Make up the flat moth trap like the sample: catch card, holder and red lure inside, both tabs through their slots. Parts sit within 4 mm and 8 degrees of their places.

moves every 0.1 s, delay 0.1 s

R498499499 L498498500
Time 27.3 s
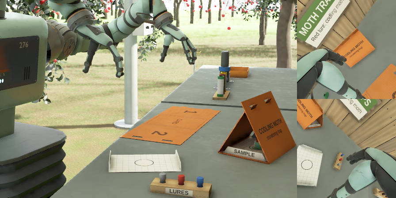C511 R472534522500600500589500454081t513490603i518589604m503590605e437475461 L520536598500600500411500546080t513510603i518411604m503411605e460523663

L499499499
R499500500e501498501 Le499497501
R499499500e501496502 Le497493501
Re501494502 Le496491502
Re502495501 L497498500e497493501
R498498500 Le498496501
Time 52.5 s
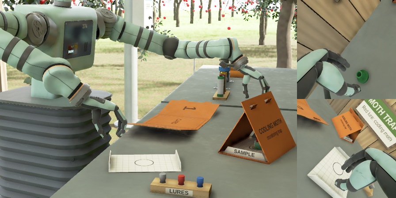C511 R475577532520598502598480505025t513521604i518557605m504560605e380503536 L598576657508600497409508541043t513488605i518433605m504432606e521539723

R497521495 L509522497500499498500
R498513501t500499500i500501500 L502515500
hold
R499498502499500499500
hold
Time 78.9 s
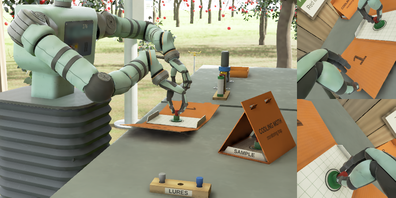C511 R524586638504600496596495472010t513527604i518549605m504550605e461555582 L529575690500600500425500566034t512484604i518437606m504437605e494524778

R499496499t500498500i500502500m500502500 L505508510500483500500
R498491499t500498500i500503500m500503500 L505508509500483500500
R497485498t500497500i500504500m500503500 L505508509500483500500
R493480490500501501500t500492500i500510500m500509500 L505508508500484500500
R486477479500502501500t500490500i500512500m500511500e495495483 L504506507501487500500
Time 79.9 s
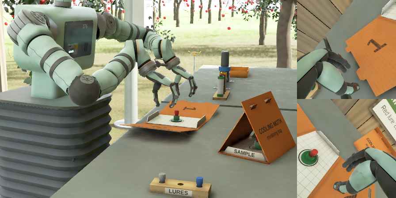C511 R511576618503600498594497465036t512515604i518564605m503564605e452554567 L534582697500600500404500528036t512485604i518436606m504436605e493532776

R471497457501504502500
R471497457501505502500
R472497457500505501500
R472497457500504501500
R472499458501504501500
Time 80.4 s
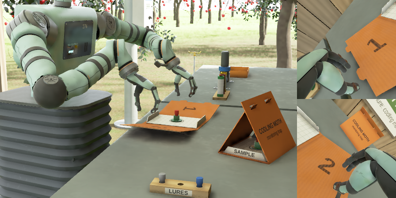C511 R496574595501600499591498458037t512515605i518564605m503564605e432552549 L534583697500600500404500528036t512485604i518436606m504436605e493532776

R476507463500504501500
R481514471500503501500
R489510484
R496503495
hold
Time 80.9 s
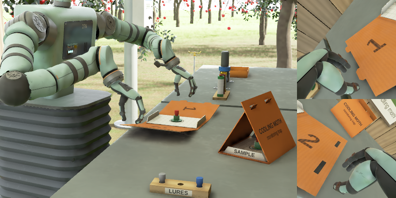C511 R486578580500600500589500454037t512515605i518564605m503564605e411548540 L534582697500600500404500528036t512485604i518436606m504436605e493532776

hold
hold
hold
L498498500
hold
hold
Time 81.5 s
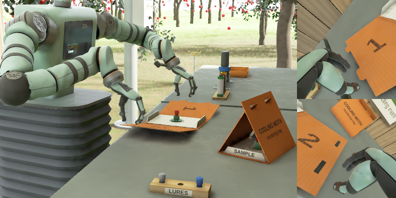C511 R486579580500600500589500453037t512515605i518564605m503564605e411548540 L534582697500600500404500528036t512485604i518436606m504436605e493532776

hold
R499508501500501500500 L499508500
R499516501 L499517499
R499518501 L499519498
R500516503 L498516498500500499500
R501509505 L497507496
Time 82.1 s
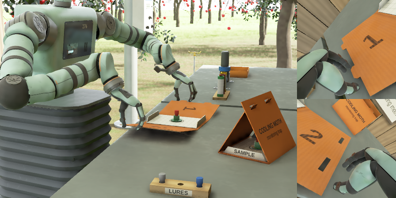C511 R486585580500600500588500453037t512515605i518564605m503564605e410552542 L534589697500600500404500528036t512485604i518436606m504436605e492537775

R501500507 L496497493
R501489507 L497488493
R502481506 L497482495
R502477507 L496479495t501501500
R502476509 L496477492
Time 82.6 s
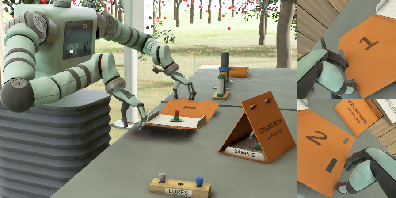C511 R488583583500600500588500453037t512515604i518564605m503564605e413553543 L533587694500600500404500528036t512485604i518436606m504436605e494538774

R504473513 L495472488
R506470517t501500500 L492468483
R508470520 L490469478
R509472522t502499500 L489472476i500500499
R509474525501500500500 L488475474496501502500
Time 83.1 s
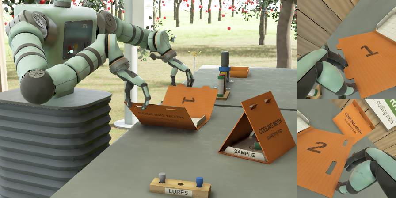C511 R491569591500600500588500453037t512515604i518564605m503564605e428547544 L530572686501600500404501528036t512485604i518436606m504436605e502535768

R510476527502500499500 L488480473491501504500t502501500
R509480527507500497500t502500500e524492511 L489485476487500505500
R508485526513500495500t502500500 L490489479484500507500
R508488524516500494500 L490492480483500507500t502500501i500499501
R508490523516500493500 L490496479483500507500i500500501
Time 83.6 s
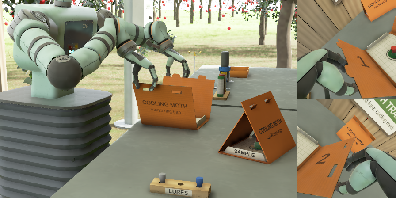C511 R496557605504599510588501453037t513514604i518564605m503564605e443540549 L524563673493598482404498529037t513486604i518436605m504436605e508536760

R508495523516500493500e499530516 L491501480483500507500
R508500523517500493500 L492505481483500507500
R508505523517500493500 L492509482482500506500
R508509522516500493500 L492511483482499506500t500500499
R507511521516500493500t500501500 L492512484483499507500
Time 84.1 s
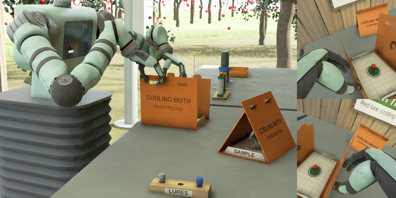C511 R502556619516590540588505454037t514514604i518564605m503564605e442555557 L519564661480585452405495530037t514486605i517436606m504436605e501549760

R506513519516500493500 L493513485483500507500
R506514517516500493500 L493514486485500505500t499500500e473531495
R505513515515500493500 L493513486489500504500e477527492
R502507509510500495500t499500500 L495508491494500502500e487515494
hold
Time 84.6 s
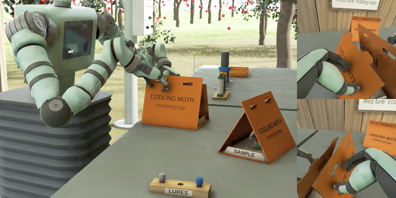C511 R507563630526572565589507456037t513515604i518564605m503564605e431571567 L516571652471566430405492532037t513486604i517436606m504436605e488565758

hold
hold
R499500501502500500500 L498500497500500500500
R499501502504500499500 L497501495
R499501502504500498500 L497501495i501499499
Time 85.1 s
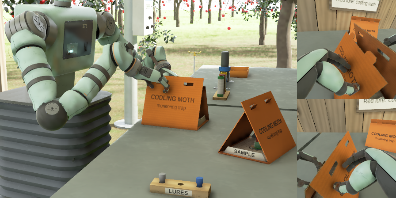C511 R507564631528568568589508456036t513515604i518564605m503564605e429573568 L515572651471564429405493532037t513486604i517436606m504436605e487567757

R500501503503500498500 L497501497
R501502505502500499500 L498500498
R501502506i499500500
R502502507 L500498501i499500501
R502502507
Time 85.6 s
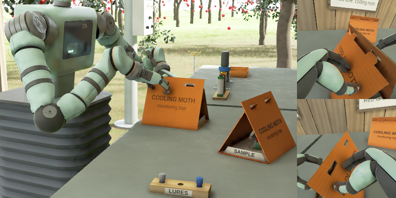C511 R508565633529564571590508456037t513515604i518564605m503564605e427575570 L514573649471565429405493532037t513486604i518435605m504436605e487568756

R501501506
R501501505i501500500
hold
Li501501500
R498498499 L499499500
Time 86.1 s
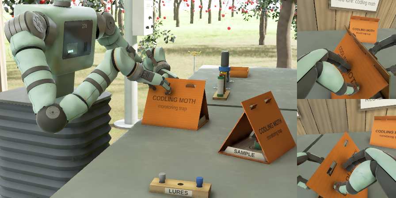C511 R509566635529564571589508456037t512515604i517564605m503564605e428576572 L515573650471565429405493532037t512486604i517435606m504436605e487568756

R497497496 L499498501
R496495492 L500497503
R495494490 L500496504
R496495493 L499496503
hold
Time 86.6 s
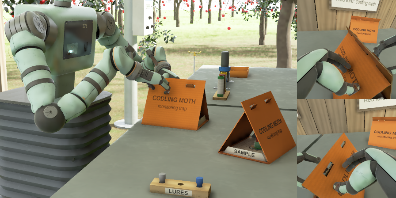C511 R508565633529564571590508456037t513515604i518564605m503564605e426575570 L515572651471564429405492532037t513486604i518436606m504436605e487567757

hold
hold
hold
R492497488498500501500t500497500i500503500m500503500 L502489510502500499500t500502500i500497500m500497500
R485495475496500502500t500492500i500508500m500508500 L505480521504500498500t500508500i500491500m500491500
R483494470495500502500t500486500i500514500m500513500 L505479527505500498500t500514500i500486500m500486500
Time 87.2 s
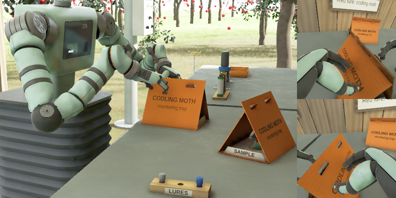C511 R506564628528566569589508456039t512514604i518565605m503566605e425574567 L516569655472566431405493531039t512486604i518435606m504435605e488564759

R482495469493500502500t500483500i500517500m500517500 L505482530506500498500t500517500i500483500m500483500
R480497467490500504500t500482499i500515500m500518500 L507488535509500496500t500518499i499486499m500482500
R477499465487500505500t500487499i500510499m500513500 L508494540513500495500t500513498i499491499
R476499464486500506500i500506499 L508498542514500494500i500493499
R478499466487500506500 L507499539513500495500e487466524
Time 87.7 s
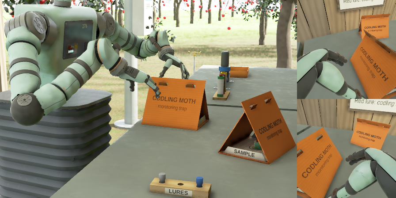C511 R494564610524579556589506455081t512491604i518586605m503588606e415565553 L521563674477579443405494530080t512509604i517414605m504412605e488545775

R486499479492500504500 L504499524509500497500
R495499493 L501499508
hold
hold
R499499500
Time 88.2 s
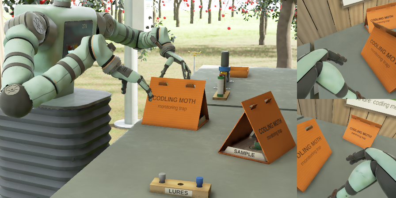C511 R490564602520585549589506454081t512490603i518588605m503589606e410558546 L523564683480585452405495530080t512511603i518413605m504411605e485535781

hold
hold
hold
L499499500
hold
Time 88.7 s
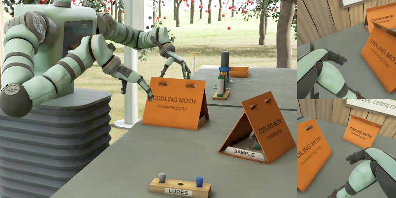C511 R490564602520585549589506454081t512490603i518588605m503589606e410558546 L523564683480585452405495530080t512511603i518412605m504411605e485535781

hold
hold
hold
hold
hold
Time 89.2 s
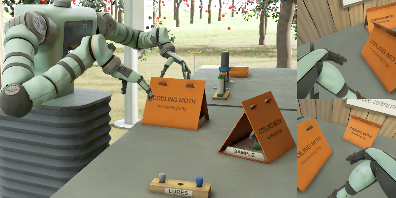C511 R490564602520585549589506454081t512490603i518588605m503589606e410558546 L523564683480585452405495530080t512511603i518412605m504411605e485535781

done
